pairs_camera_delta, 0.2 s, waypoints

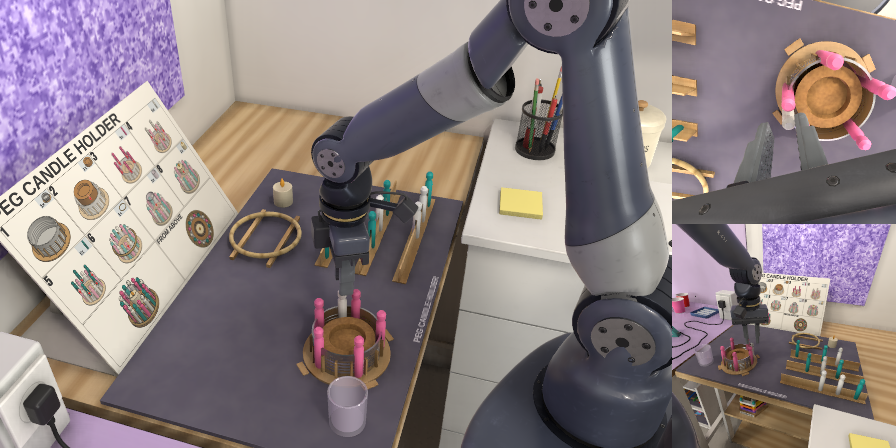R 12 83 983, 0 79 61, 18 60 -78, 24. Base. Camera 1567, -1 -80 -60

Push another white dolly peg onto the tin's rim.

position x=+7 y=-28 z=+14 rotation rx=+0.0 ry=-6.1 rz=-5.2 grip=+6 | base forward=+0 left=+0 turn_left=+0.0
